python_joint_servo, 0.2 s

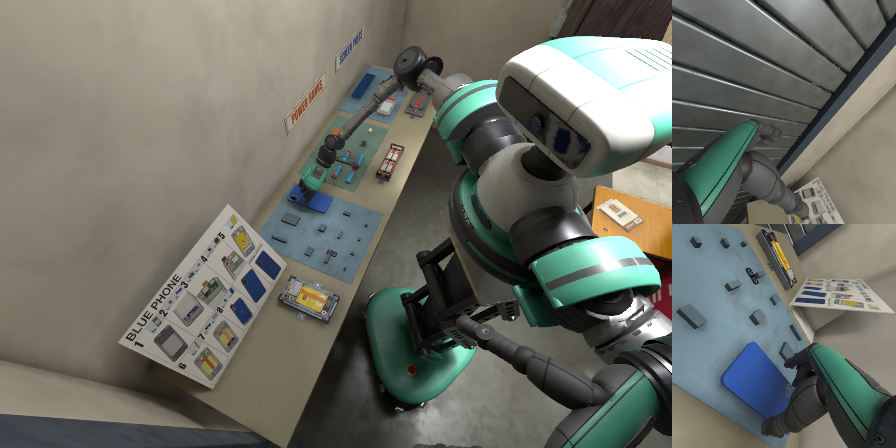R joints 57 83 -99 92 -33 15 70, 412 -430 44, 32 -19 -93, 55 83 2, 58, tips 15 -5 124, 15 94 127, 6 43 74, -10 41 66, -21 39 60. L joints 82 111 -22 132 96 -68 109, 332 321 686, 73 -55 -40, -61 -79 -3, 96, tips 15 12 123, 21 -106 124, 4 -106 125, -13 -107 122, -28 -104 102. Torso joints 427. Base. Camera 431 342 1000, -8 -55 -83, -98 17 -2
right.servo_j([0.993, 1.453, -1.729, 1.601, -0.571, 0.262, 1.218])
right.gripper.move(0.058)
right.move_thumb(0.015, -0.005, 0.124)
right.move_index(0.015, 0.094, 0.127)
right.move_middle(0.006, 0.043, 0.074)
right.move_ring(-0.010, 0.041, 0.066)
right.move_little(-0.021, 0.039, 0.060)
left.servo_j([1.427, 1.932, -0.392, 2.301, 1.673, -1.192, 1.909])
left.gripper.move(0.096)
left.move_thumb(0.015, 0.012, 0.123)
left.move_index(0.021, -0.106, 0.124)
left.move_middle(0.004, -0.106, 0.125)
left.move_ring(-0.013, -0.107, 0.122)
left.move_little(-0.028, -0.104, 0.102)
torso.move(0.427)
base.move(0.000, 0.000, 0.000)

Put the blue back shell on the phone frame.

right.servo_j([0.963, 1.435, -1.715, 1.582, -0.522, 0.248, 1.172])
right.gripper.move(0.059)
right.move_index(0.015, 0.098, 0.126)
